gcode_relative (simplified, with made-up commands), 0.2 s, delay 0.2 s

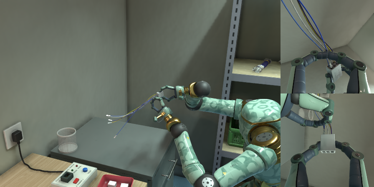R 497 21 310, 98 10 -17, 15 17 97, 14, tips 0 -12 96, 0 13 95. L 531 47 298, 70 -36 62, -49 38 78, 0, tips 0 5 85, 0 -3 85. Camera 379 1049 689, 19 -92 -34, -98 -20 1

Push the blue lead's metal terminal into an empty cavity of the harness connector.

T1 G91 G1 X0.0 Y0.0 Z0.0 A0.0 B0.0 C0.0 S0.0
T2 G91 G1 X-1.5 Y-1.6 Z0.9
